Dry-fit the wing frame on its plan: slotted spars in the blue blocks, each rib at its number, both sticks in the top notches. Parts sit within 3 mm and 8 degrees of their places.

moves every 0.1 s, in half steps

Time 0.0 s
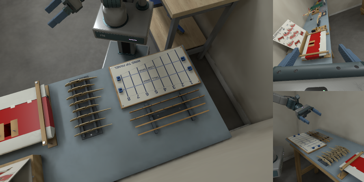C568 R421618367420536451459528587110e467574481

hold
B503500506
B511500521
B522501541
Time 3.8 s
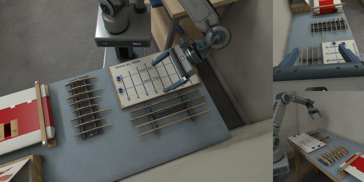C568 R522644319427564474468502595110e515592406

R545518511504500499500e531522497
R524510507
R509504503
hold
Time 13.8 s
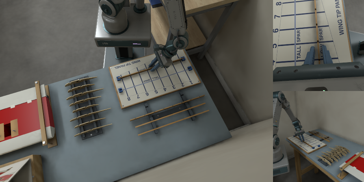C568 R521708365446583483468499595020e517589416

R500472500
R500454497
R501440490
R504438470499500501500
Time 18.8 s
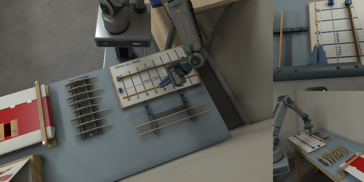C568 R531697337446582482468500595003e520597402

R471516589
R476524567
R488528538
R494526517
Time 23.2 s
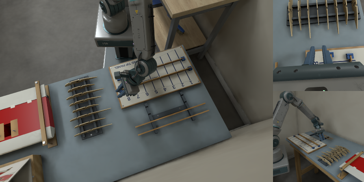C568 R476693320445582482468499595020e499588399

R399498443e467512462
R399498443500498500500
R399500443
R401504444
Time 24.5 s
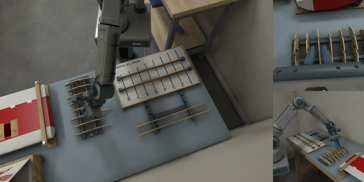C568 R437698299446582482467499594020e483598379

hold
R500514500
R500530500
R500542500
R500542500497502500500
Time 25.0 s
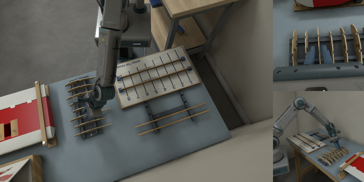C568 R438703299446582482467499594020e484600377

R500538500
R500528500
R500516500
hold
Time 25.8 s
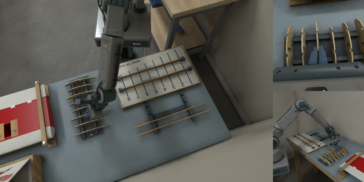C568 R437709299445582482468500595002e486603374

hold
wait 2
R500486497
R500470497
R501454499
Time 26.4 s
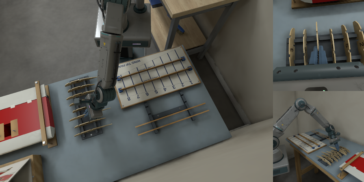C568 R437707299445582482468500595002e485602376

R504450501500498500500
R518454510500492500500
R538464521500486500500
R564472535500478500500
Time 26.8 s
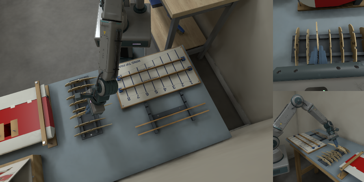C568 R443697301447582477461500592002e485596382

R584478543501470501500e532458562
R597484550503466500500e532460568
R602488553501464499500e527462569
R604494554501464499500e522466566
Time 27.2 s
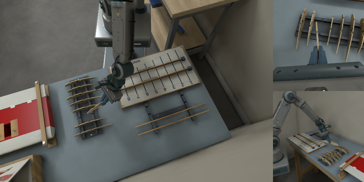C568 R463694312454582466440500580002e491587396

R604496554500464500500e517470562
R605498556500464500500e515474559
R605498556500464500500
R605500556501464499500
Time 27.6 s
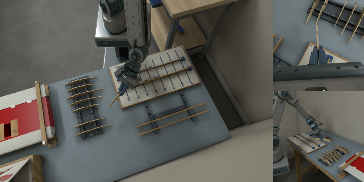C568 R484693323464582455422500562002e494582408

R605500553501464499500
R606500554501464499500
R605500556500462500500
R607500557500462500500
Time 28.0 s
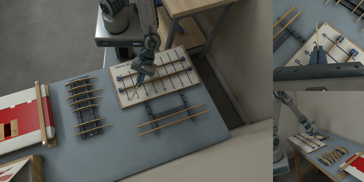C568 R506693334477582447408500540002e495579417

R605500556500464500500
R607500557501464499500
R607502557501464499500
R607500557500462500500
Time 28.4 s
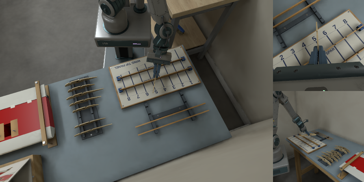C568 R528693346491582444401500515002e496578423

R607500557500462500500
R607500557500462500500
R605500559501464499500e521504518
R605504559501464499500
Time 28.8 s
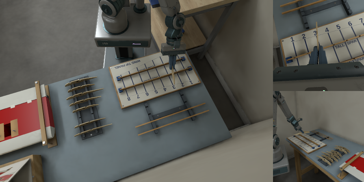C568 R547693356504582443400500492002e500578427

R601508557501466499500
R587514549500470500500
R567520538500476500500
R541524524500484500500
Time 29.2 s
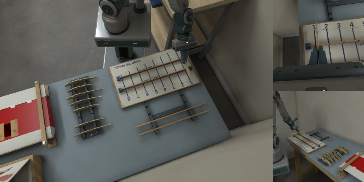C568 R566697367517582446405500469002e506580428

R518524510
R506514503
hold
R499500501
hold
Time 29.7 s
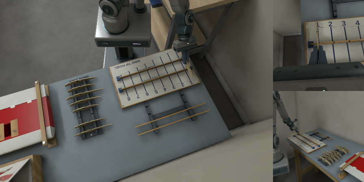C568 R567699368518582446405500468002e510582428

hold
R499500499
R500504497
R501508496
R501510496
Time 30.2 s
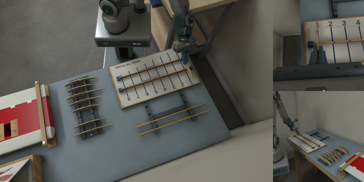C568 R568700368518582446405500468002e510582427

R499512499
R499512501499500499500
R500512500
R500512500
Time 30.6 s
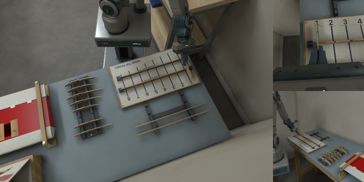C568 R567703368518582446405500468002e512583427

R500512500
R500512500
R500510500
R500510500
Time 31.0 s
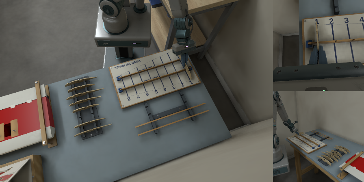C568 R568705368518582446405500468002e515584427

R500512500
R500512500
R500510500
R500506500
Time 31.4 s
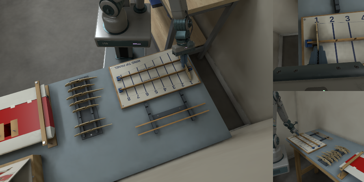C568 R568707368518582446405500468002e516585427

hold
hold
R500500500500500500518
hold
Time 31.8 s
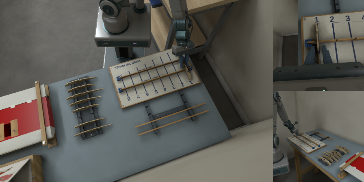C568 R568708368518582445405500468020e517586427

hold
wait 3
R499486501
R497470500
R489456497500502500500
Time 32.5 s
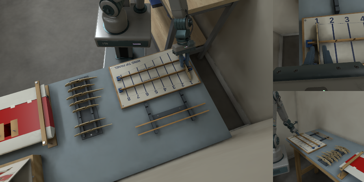C568 R568706368518582446405500468020e514584427

R479454493500506500500
R452458483500516500500
R426466475500524500500
R401474467503532500500
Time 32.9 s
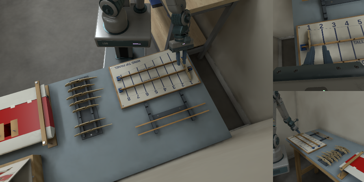C568 R559696365513582444403500477020e505579428

R387482464503536500500
R381488464500538500500
R380492463499538501500
R381496464500538500500
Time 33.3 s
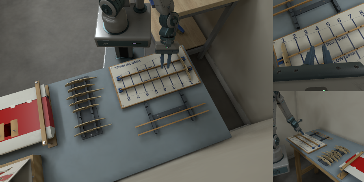C568 R538694358501582443400501500020e495576428

R380498463500538500500
R380498466500538500500e480496497
R382500466501538501500
R382500466501538501500
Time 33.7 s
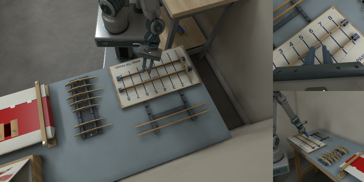C568 R513693351486582445404501526020e490575427

R381500464500540500500
R380500466500540500500
R381500467500538500500
R382500466500538503500
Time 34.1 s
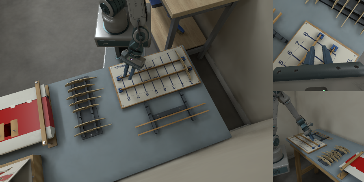C568 R486693343470583453416501555020e487575423

R381500467500538503500
R382500468500538500500
R382498468500538500500
R384500467500538500500
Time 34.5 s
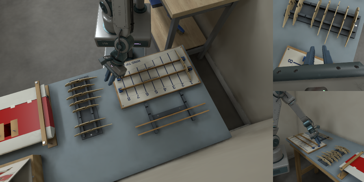C568 R462693336458583463434500575020e486577415

R385502468500538500500
R385508468500538500500
R389512470500536500500
R405522474501530501500e495534434
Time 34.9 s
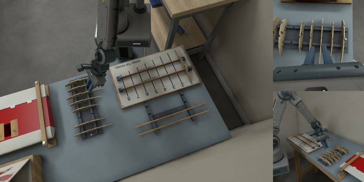C568 R438695330450583476456500590020e483582403

R426530481499524501500e500534438
R457532489499514501500e504528453
R480526494500508500500
R493514499
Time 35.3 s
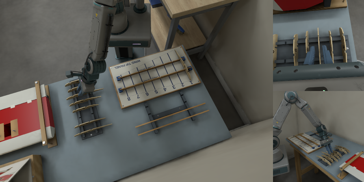C568 R428701327447583482467500595020e483587393

R499504499
hold
hold
R501510501
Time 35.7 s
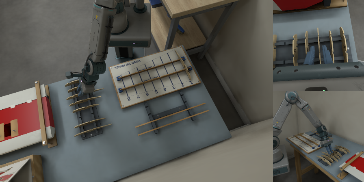C568 R428701327447583482468500595020e483588392

R501520501499500501500
R501528501
R501530499
R500528500
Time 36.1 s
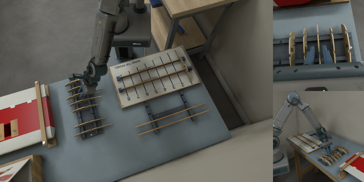C568 R428707327446582482468500595020e486591389

R500522500
hold
hold
R500500500
R500500500500500500480
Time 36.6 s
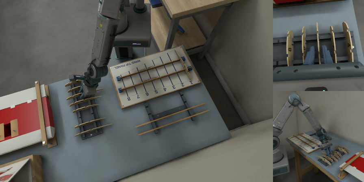C568 R428709327446582482468500595020e487592387

hold
hold
hold
hold
hold
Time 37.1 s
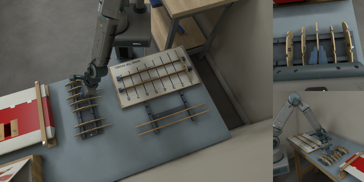C568 R428709327446582482468500595002e487592387

R501486499
R501472499
R501456499
R503450500500498500500
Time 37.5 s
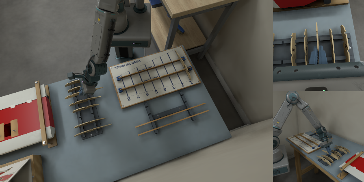C568 R428703327446582482468500595002e485589390

R518454507500492500500
R538464512500486500500
R568474519500476500500
R591478522500468500500
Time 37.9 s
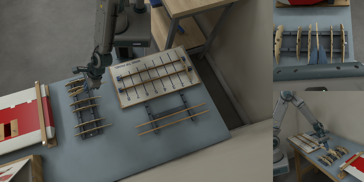C568 R438696330449582475456500590002e484583400

R605484527500462500500
R611490530500460500500
R611494530501460499500
R613496530501460499500
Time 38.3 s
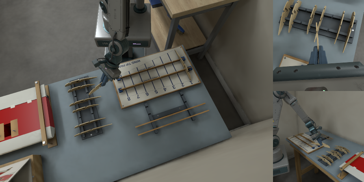C568 R461694336458583462433500574002e487578413

R613498530500460500500
R613500530500460500500
R612500532501460499500
R612500532501460499500
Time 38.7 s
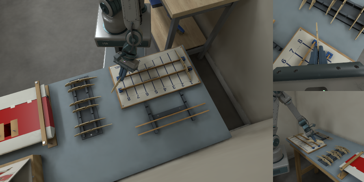C568 R484693342471583452414500552002e487575422

R615500532500460500500
R615500532500460500500e516498524
R613500533500460500500
R613500533501460499500
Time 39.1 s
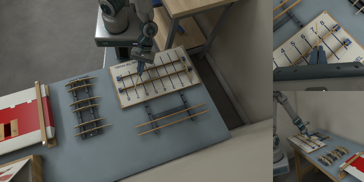C568 R507693349485582445403499526002e489575427

R615500534501460499500
R616500533500460500500
R615500534500460500500
R615502534500460500500
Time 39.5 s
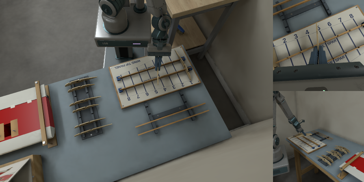C568 R531693356501583444400499498002e493575429

R612508535501460499500
R611512533501460499500
R592520529500466500500
R572526523500474500500
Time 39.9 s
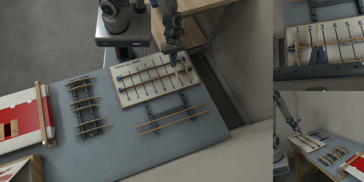C568 R550696362514583446403499475002e500578428

R544528515501484499500e541516501
R521526507e531512503
hold
R499506499
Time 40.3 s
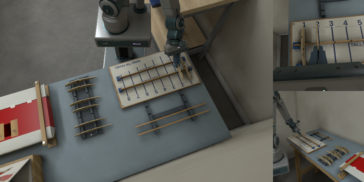C568 R556701364518583447405500468002e507580428

hold
hold
hold
R497502500
R499506499
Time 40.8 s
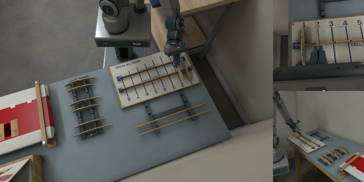C568 R556701364518583447405500468002e507580428

R499510499
R500510500
R499512501
R500512500
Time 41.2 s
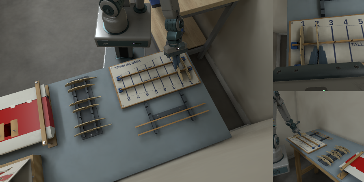C568 R556703364518583447405500468002e509581428

R500512500
R500510500499500499500
R500510500
R500510500
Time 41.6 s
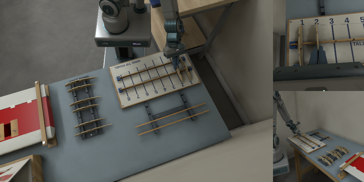C568 R555705364518583447405500468002e511582427

R500510500
R500510500
R500506500
hold
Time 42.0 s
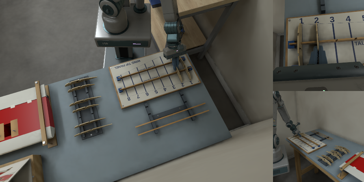C568 R556708364518583447405500468002e512583426

hold
R500500500500500500518
hold
hold
